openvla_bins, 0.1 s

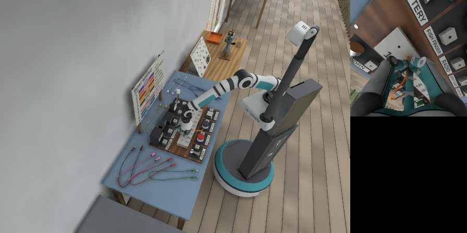R 69 125 1635, -4 66 75, 36 -69 62, 0, tips 0 -8 143, 7 -3 144, 6 5 143, -2 8 144, -8 -3 144. Base. Camera 2196, 4 -65 -76

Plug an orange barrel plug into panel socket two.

128 128 128 128 128 128 25 128 128 128 128 128 128 128 128 128 128 128 128 128 128 128 128 128 128
